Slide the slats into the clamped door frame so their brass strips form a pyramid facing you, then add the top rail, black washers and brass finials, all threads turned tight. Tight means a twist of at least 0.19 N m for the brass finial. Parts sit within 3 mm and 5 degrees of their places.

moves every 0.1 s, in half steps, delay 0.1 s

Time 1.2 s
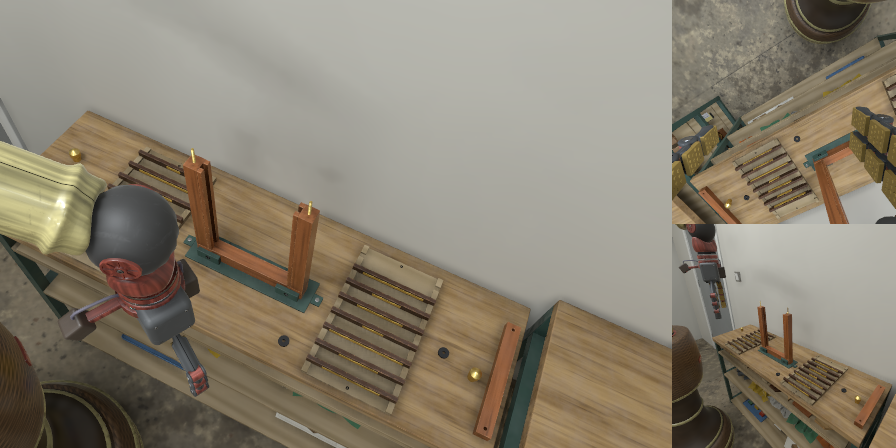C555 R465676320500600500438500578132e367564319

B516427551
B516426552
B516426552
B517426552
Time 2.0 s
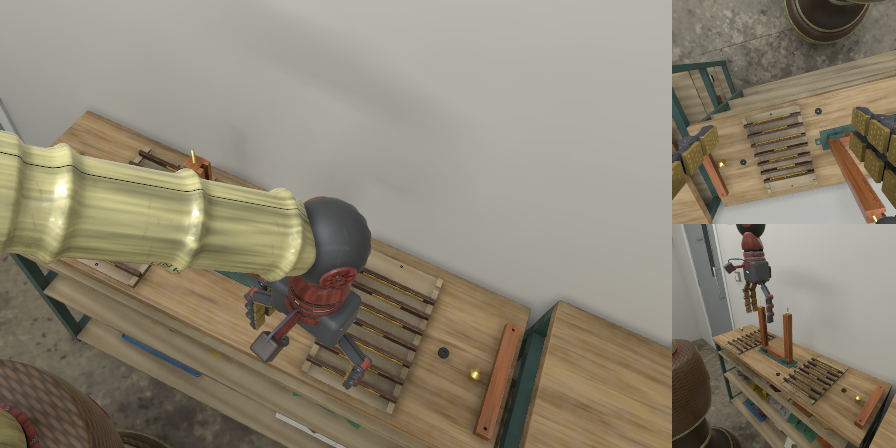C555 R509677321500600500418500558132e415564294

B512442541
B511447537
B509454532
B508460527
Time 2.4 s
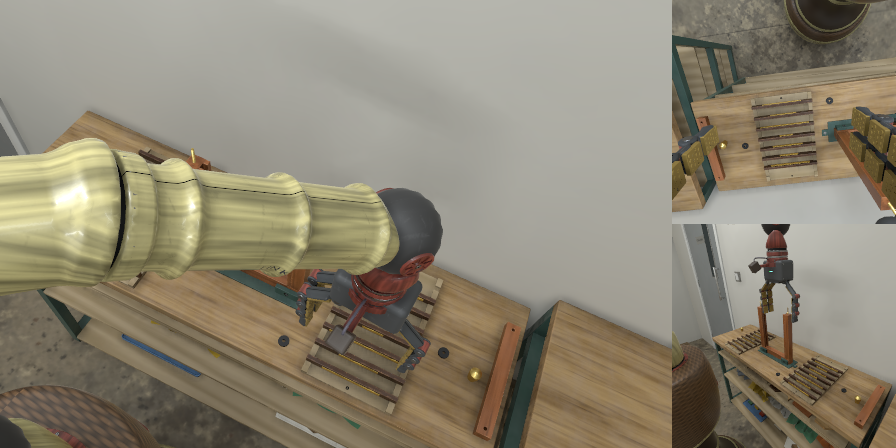C555 R525677326500600500412500548132e435564287

B506468522
B505476517
B503484511
hold
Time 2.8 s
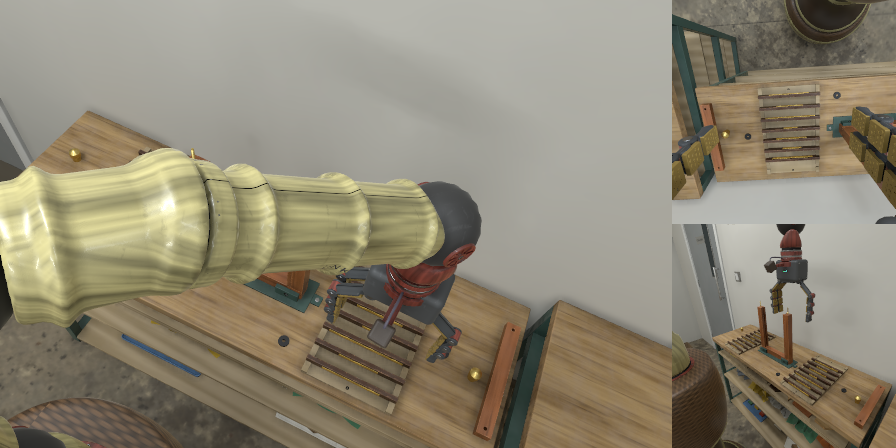C555 R533677328500600500410500543132e448564284

hold
hold
hold
hold
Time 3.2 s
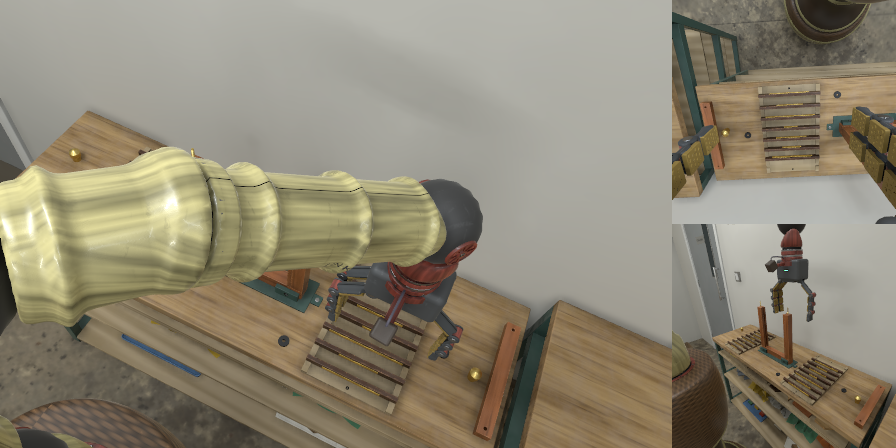C555 R533676329500600500409500542132e449564284

R504512502500508500460
R504526508500516500460
R505544516500526500460
R507554520500532500500
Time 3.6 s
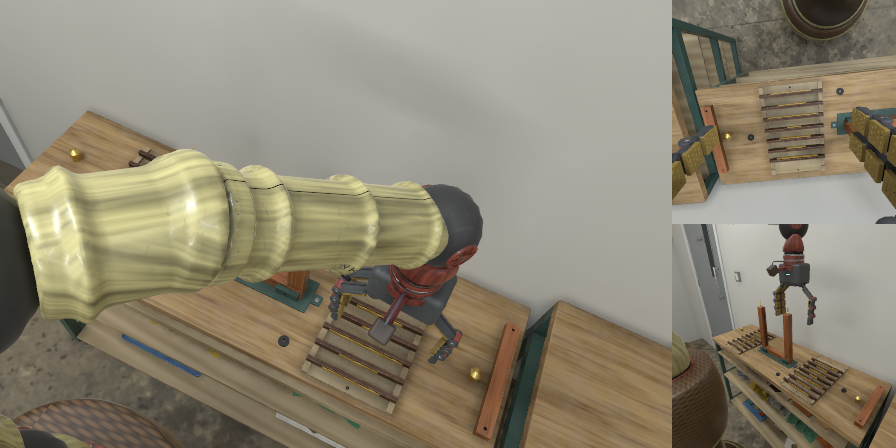C555 R535682330500600500414500551130e453565286

R511562523500534500460
R511564523502536498460
R509566520502538498460
R509564520500538498460
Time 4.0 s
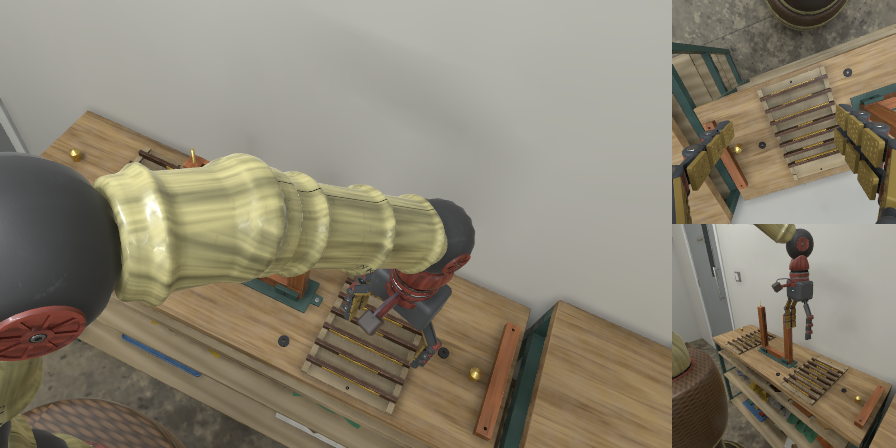C555 R537694335500600500428500569102e459568290

R509562522500536500460
R509564522502536500460
R511564523502536498460
R511564523500538498460
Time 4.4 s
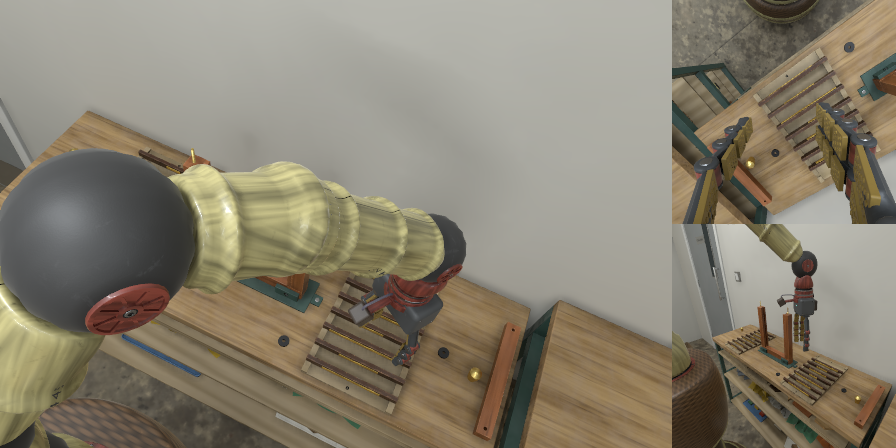C555 R540707339499600500449500586065e468573296

R509566522500538500466
R511564523502538498500
R509564522502536498500
R509564522500536498500
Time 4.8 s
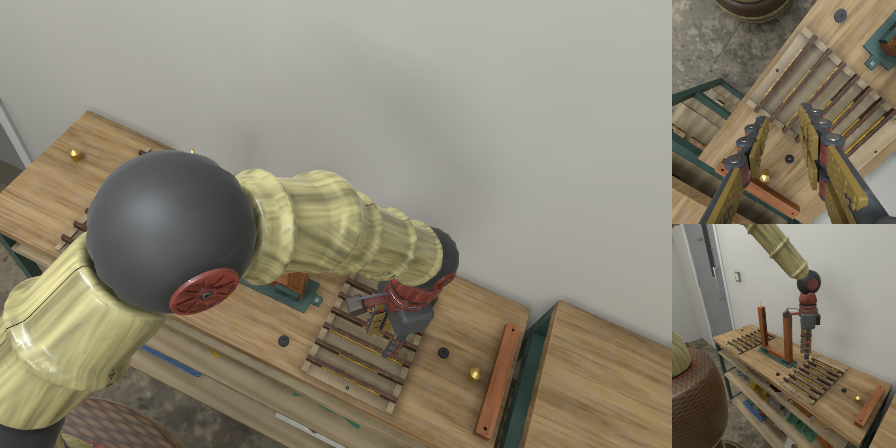C555 R543723345500600500476500597027e479581304

R509564522500536500500
R511564523502538500500
R511564523502538498500
R511564521500538498500
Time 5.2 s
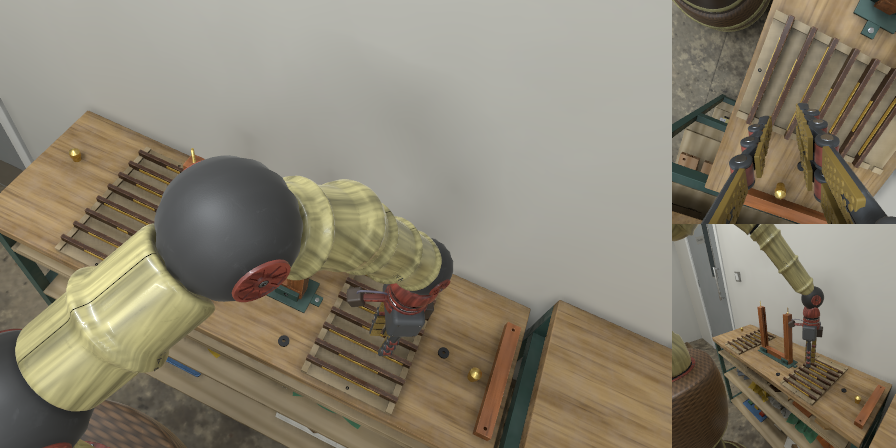C555 R545735349499600500500500600027e485587309

R509564522500536498500
R509564522502536498500
R509560520502534498500
R509554518500532500500
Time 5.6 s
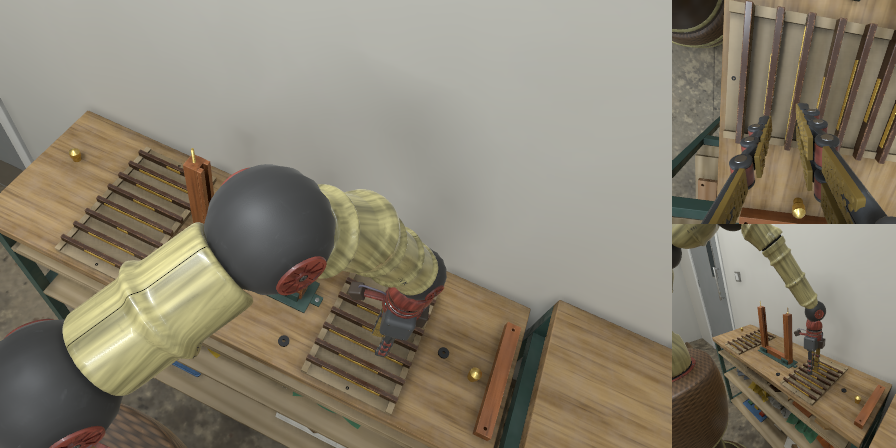C555 R548749354500600500525500597027e493597316

R507542514500526500500
R504528510502518498500
R500512506502510498500
R498500502
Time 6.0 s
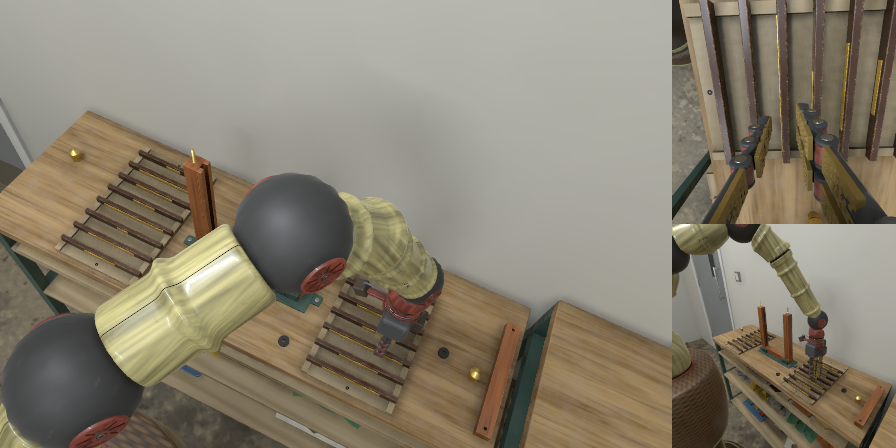C555 R549758357499600500541500591027e497604320

hold
hold
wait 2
R496494498
hold
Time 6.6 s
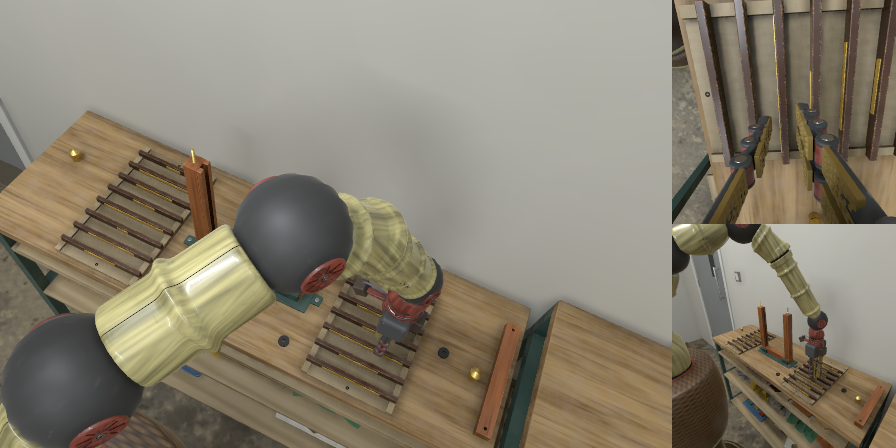C555 R549758357500600500542500591027e498605320

hold
hold
R496506500
R496520502
R494532502
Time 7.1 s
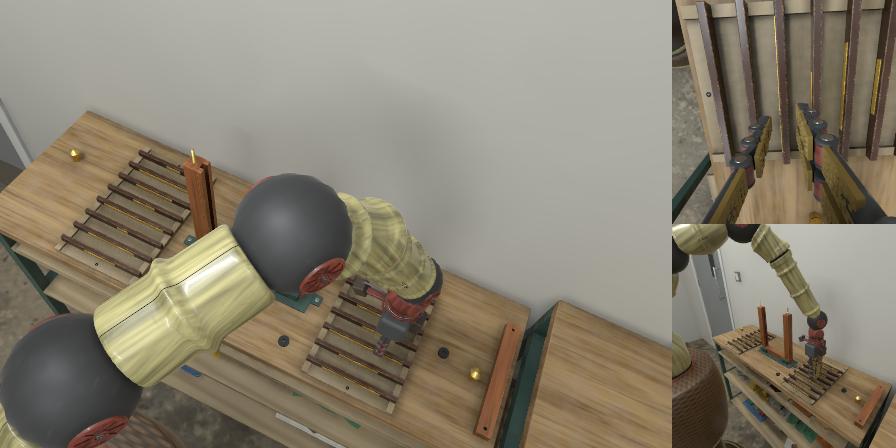C555 R549758357500600500541500591027e497605320

R496534500
R494528498
R496518498500500498473
R496508500
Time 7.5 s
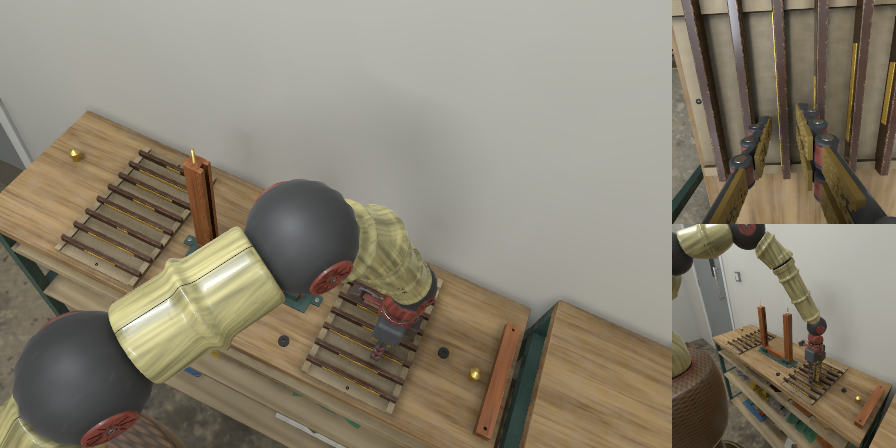C555 R549765357499600500541500591027e500609322

R498502500
hold
hold
hold
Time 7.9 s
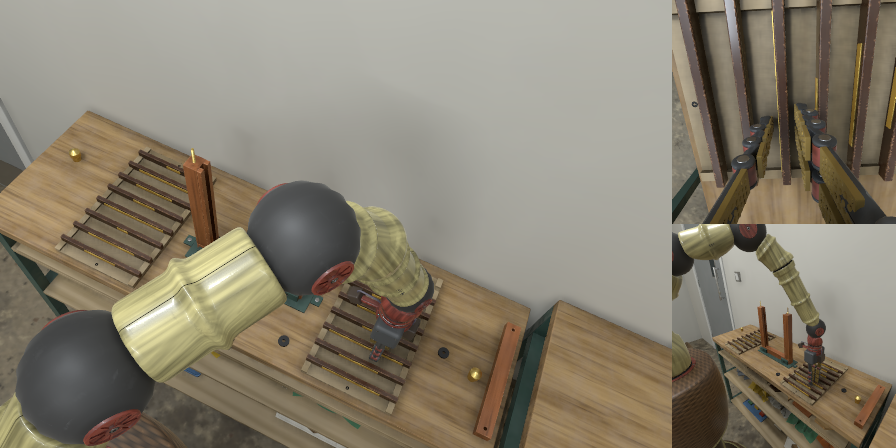C555 R549767357500600500541500591020e500611323

hold
hold
hold
R498472500
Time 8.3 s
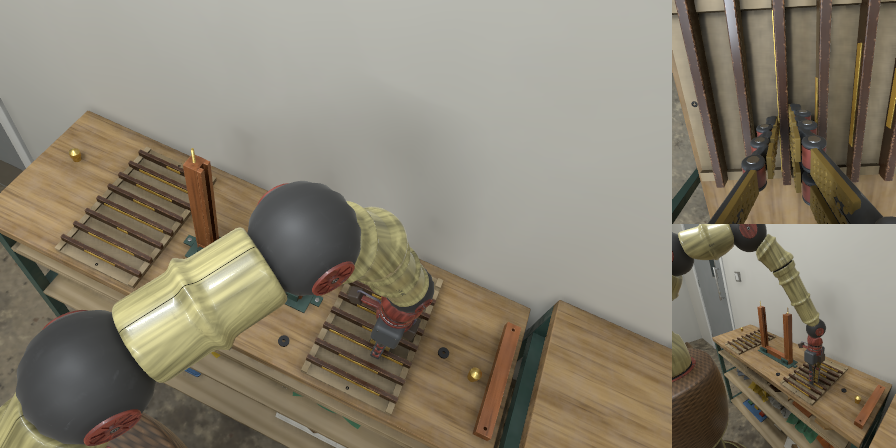C555 R549767357500600500541500591010e500610323

R496446500
R496412504
R492396504
R494382510
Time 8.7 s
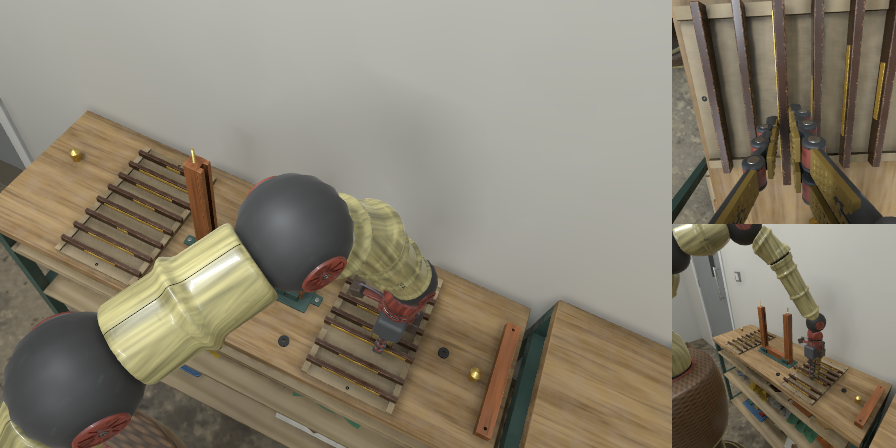C555 R548758357501600500541499591010e497604320

R491382512500500502500
R491382514
R491380514
R491380512
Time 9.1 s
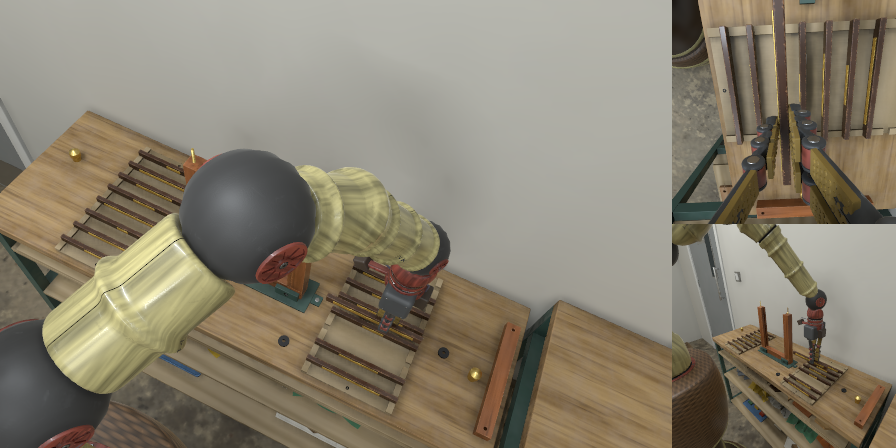C555 R547735360501600501541499591010e487591315

R491380512
R491380512
R491380514
R483382517
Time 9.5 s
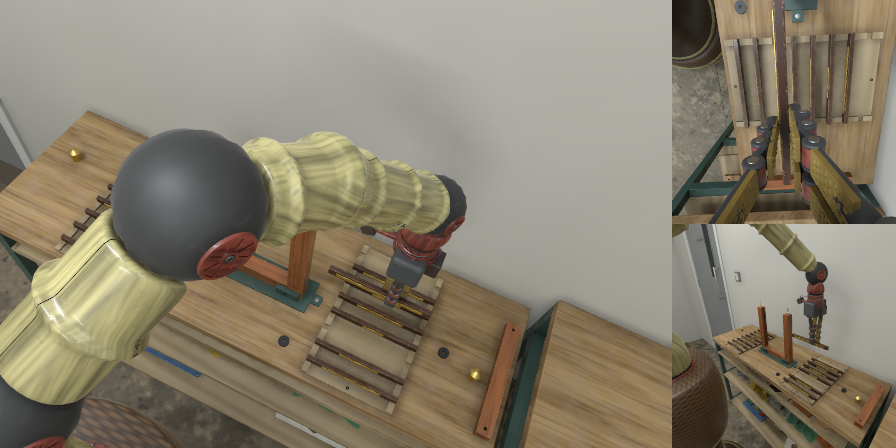C555 R546711362500600501541499591010e477581310

R475386521
R461392528
R446400535
R430416543500500502500
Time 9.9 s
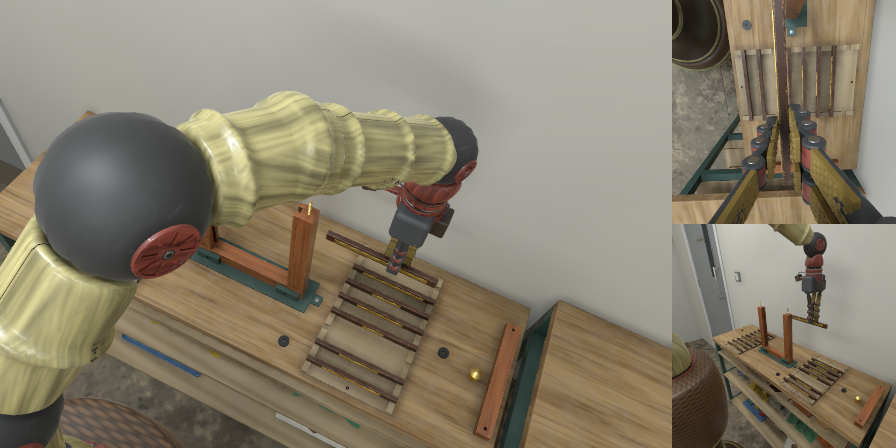C555 R542689367500600501542499591010e468574306

R418434548502500504500
R407454553
R401470555502500504500
R395484555
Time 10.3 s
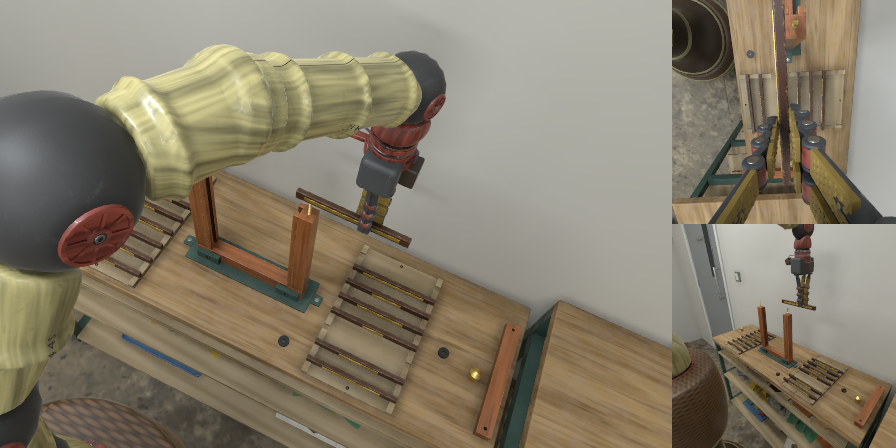C555 R526675376499600501542499591010e459570304

R395492555502500504500
R395498553502498504500
R397498553
R397502553502500504500
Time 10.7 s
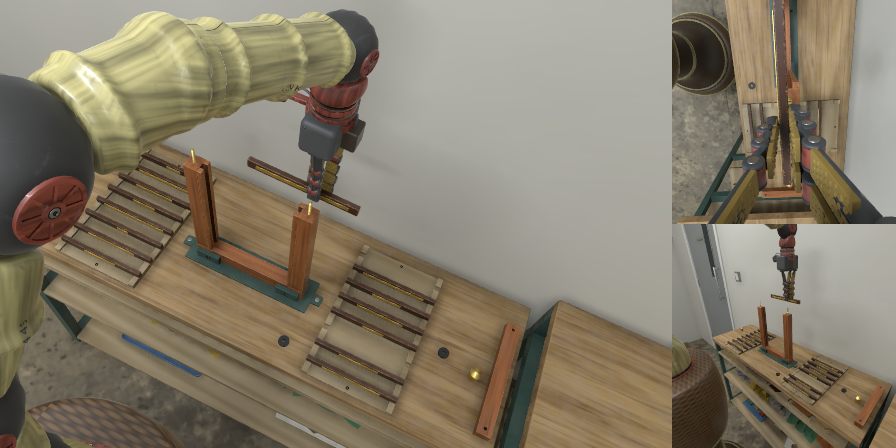C555 R505673388498600501541500591010e451568305

R403512551
R428542537502500504500
R459570520
R488574505
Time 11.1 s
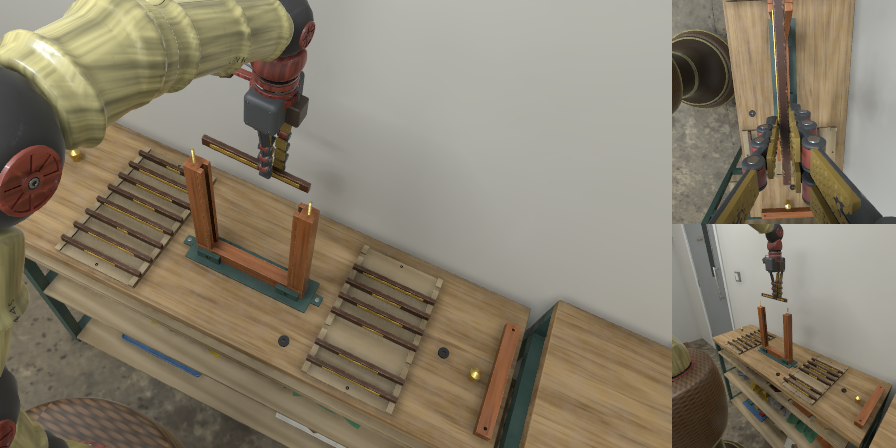C555 R487677398497600501541500591010e447569309

R502554498
R504526496
R502508494
hold
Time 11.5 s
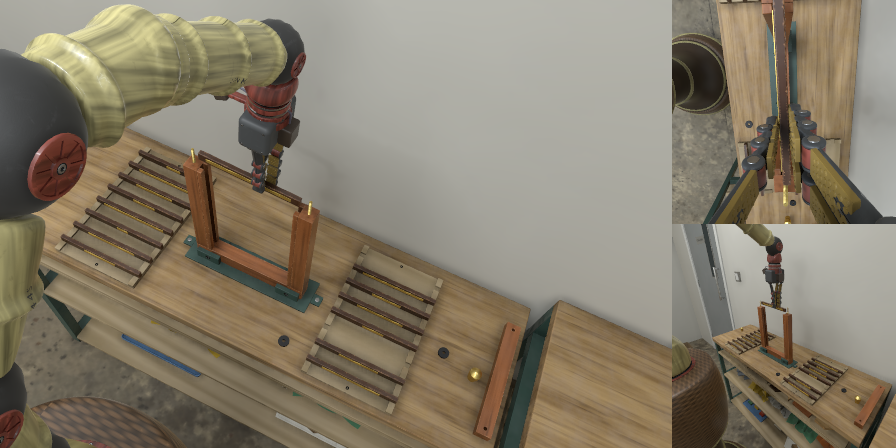C555 R485689399496600502541500591010e448571313

hold
hold
hold
R502498496
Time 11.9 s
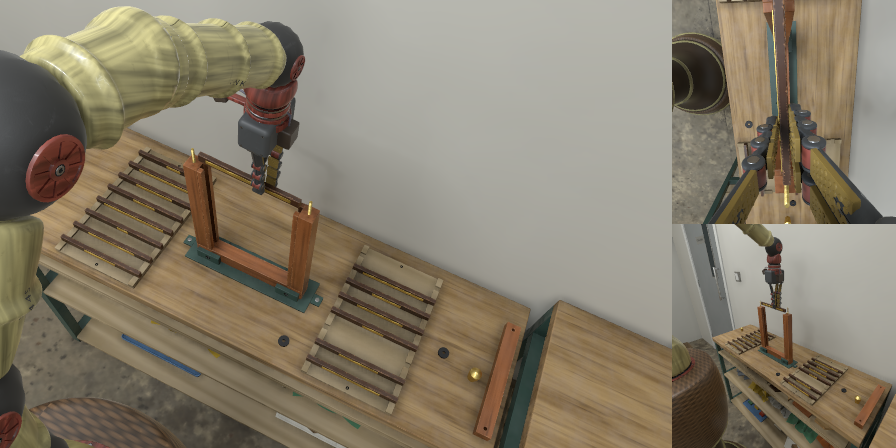C555 R485689399496600502541500591010e448571313

R504498496
hold
R502496496
hold
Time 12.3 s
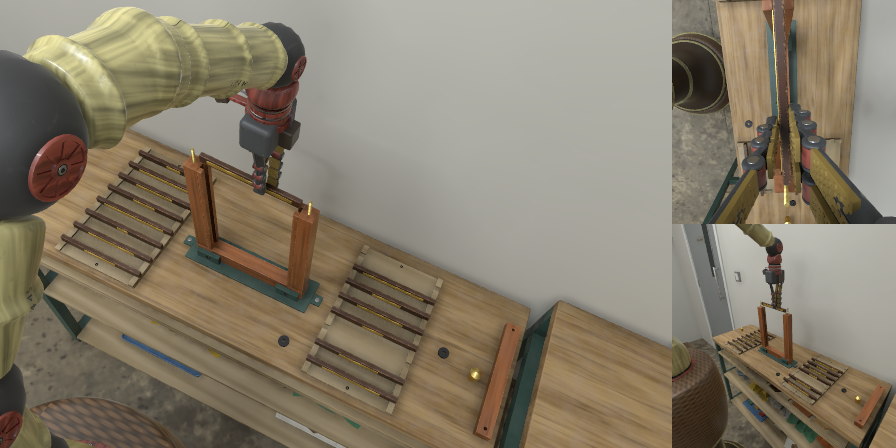C555 R485689399496600502541500591010e448571313

hold
R500506498
R502512498
R504512498
R506502496
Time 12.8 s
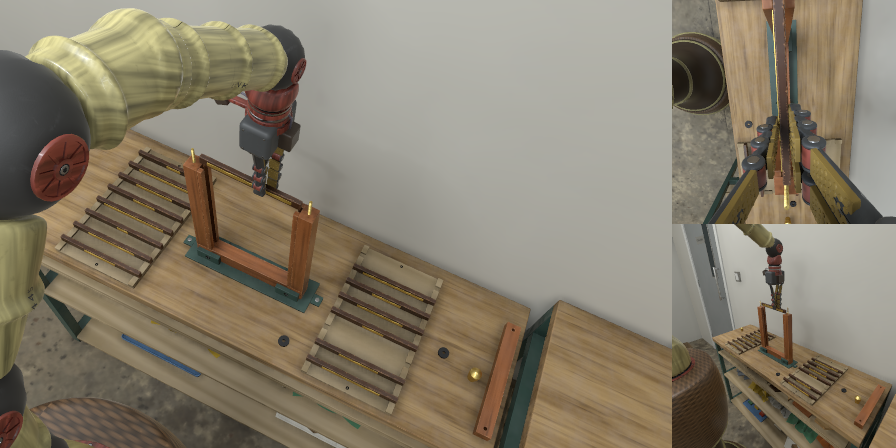C555 R485691399496600502541500591010e449572314

R504502498498500498500
R504510498498500494500
R502528498498498494500
R502548498500498496500
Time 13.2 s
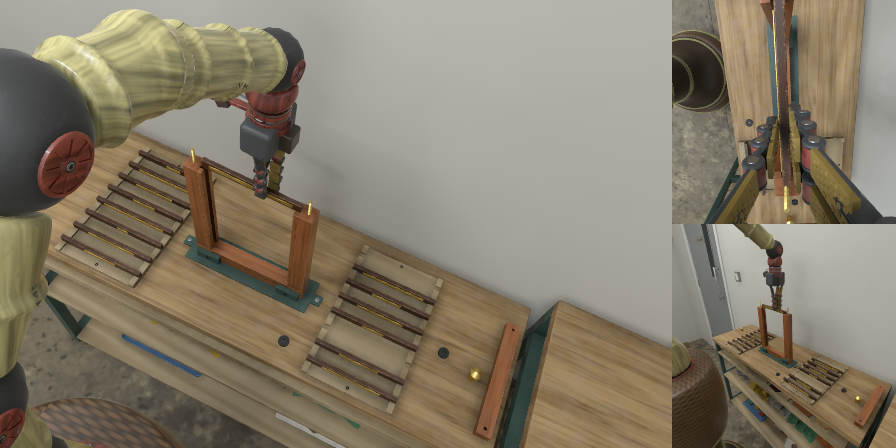C555 R486692399498600500542501591010e449572315

R502574500
R502594500
R502602500
R502602500
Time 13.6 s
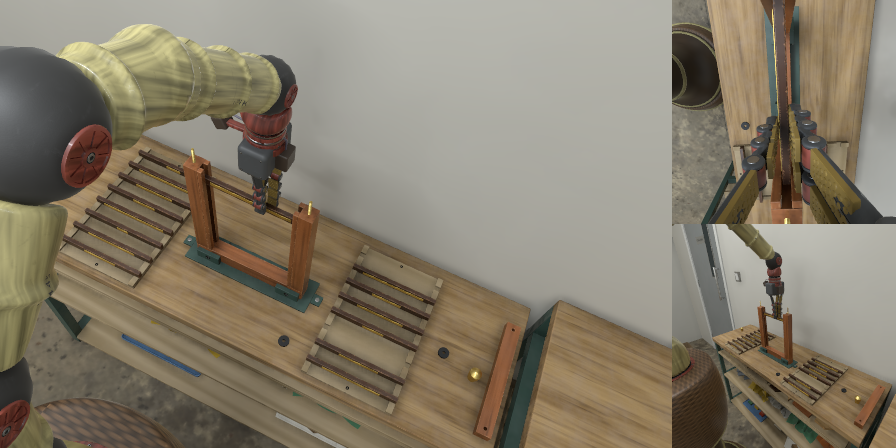C555 R486706399499600500541501591010e451576321

R502602502
R502604502
R502602502
R502602502
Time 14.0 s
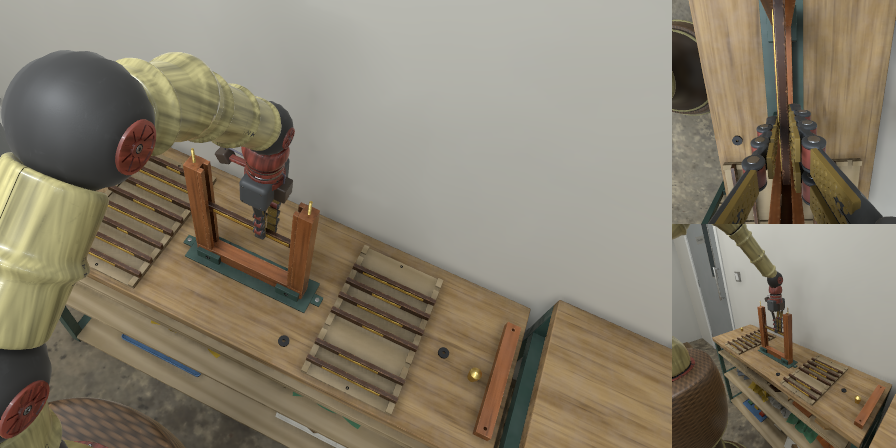C555 R486728399499600500541501591010e456585331

R502602502
R502598502502500498500
R502580502
R500558502
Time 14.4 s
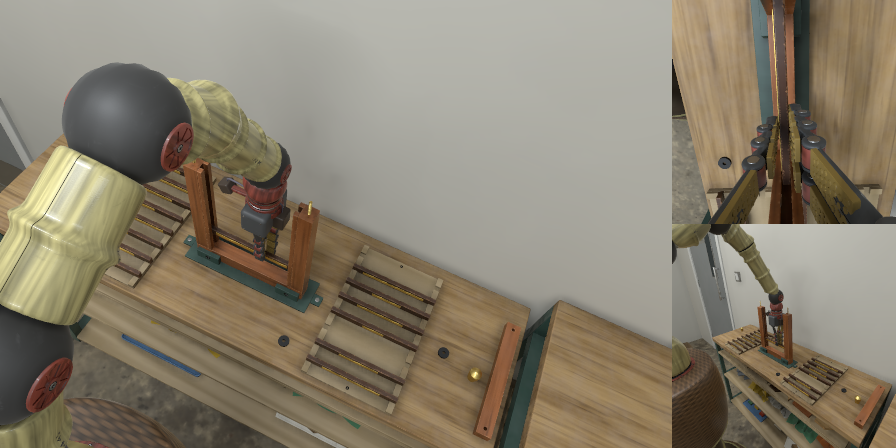C555 R486749399499600500541501591010e460596341

R502536502
R502520502502500500517
R502506502
R502500502
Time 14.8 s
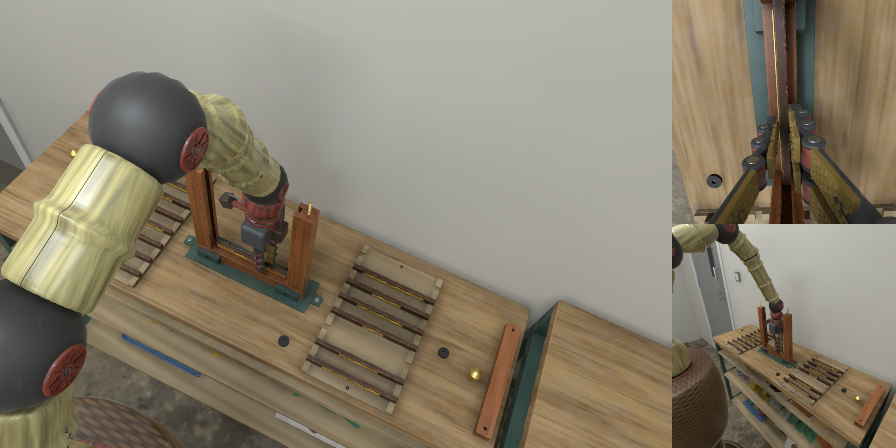C555 R485759399500600500541500591010e462602345

hold
hold
hold
hold
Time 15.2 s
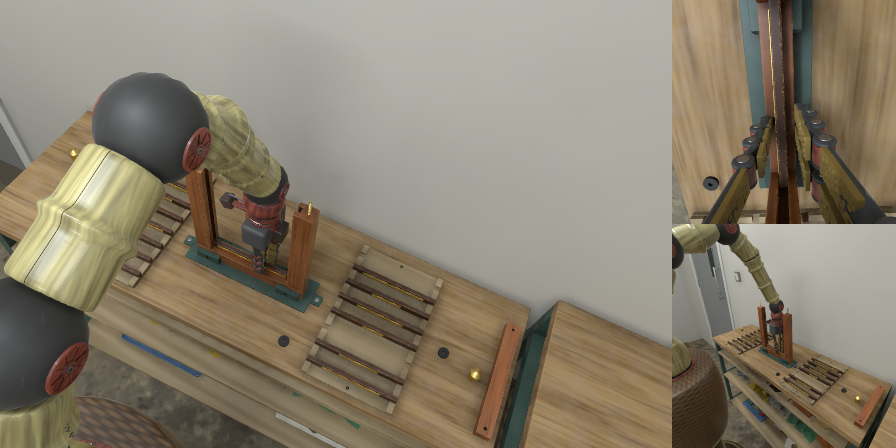C555 R486759400500600500541500591027e462603346

hold
hold
hold
R500474498
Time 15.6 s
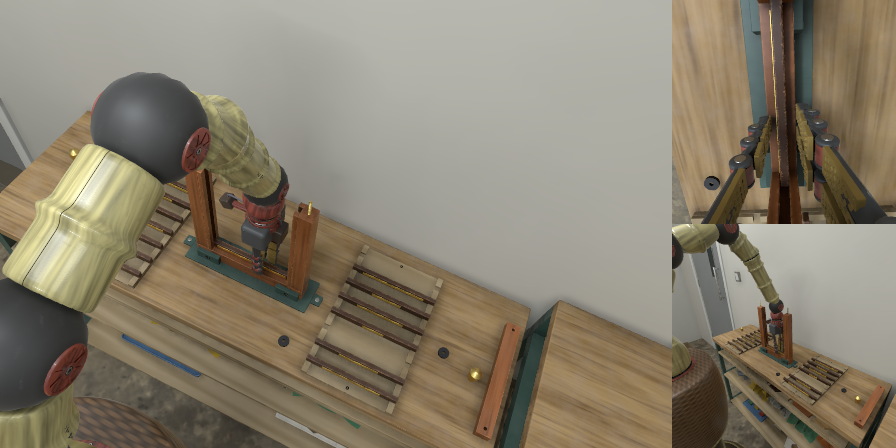C555 R486759399500600500541500591027e462602345

R496452492
R484442467
R465454434
R450474413
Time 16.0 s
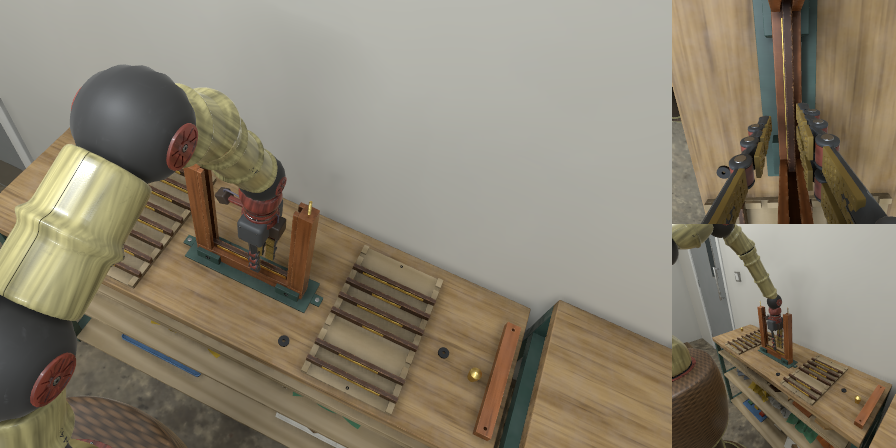C555 R483751395500600501541499591027e460597341

R440490409
R423502428
R406502461
R396504501
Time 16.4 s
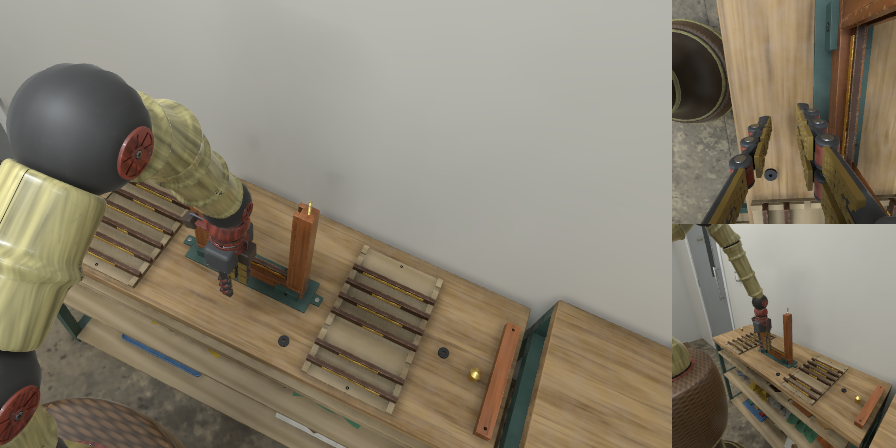C555 R470749380500600501541499591027e453589332

R394504531
R394506547
R393504549
R395504549500500502500
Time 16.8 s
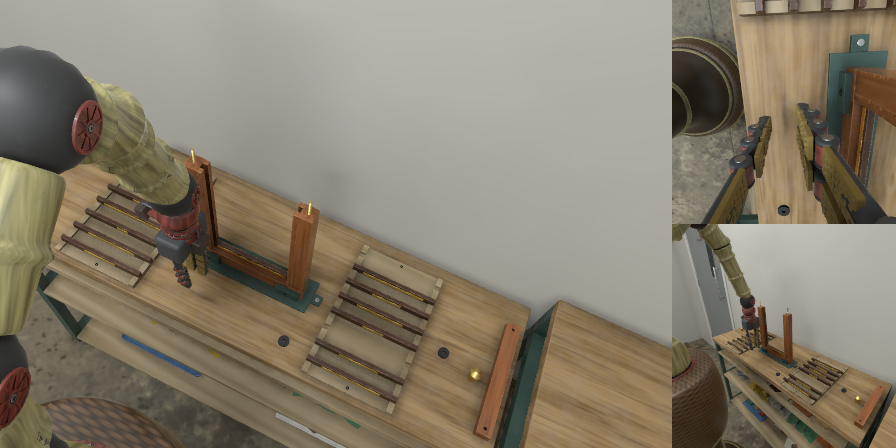C555 R448751386501600500541500591027e441589335

R397504551
R405506561
R412506572
R426508586
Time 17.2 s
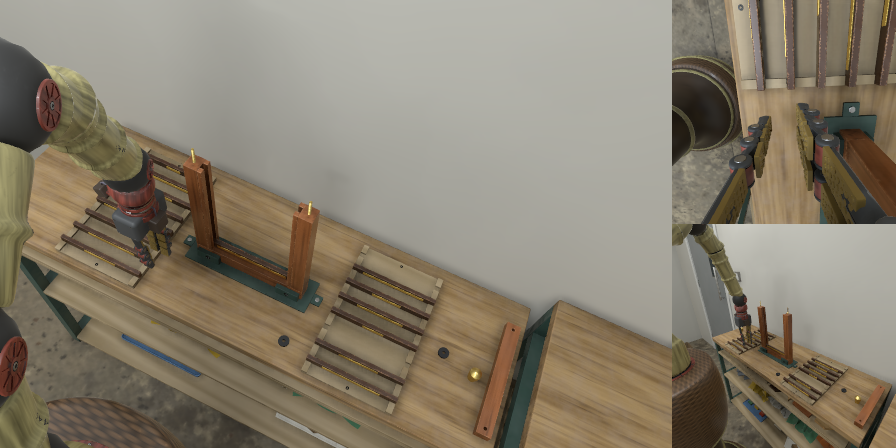C555 R428753397501600500541500591027e430593342

R441510595
R459512602
R473512597
R486508579
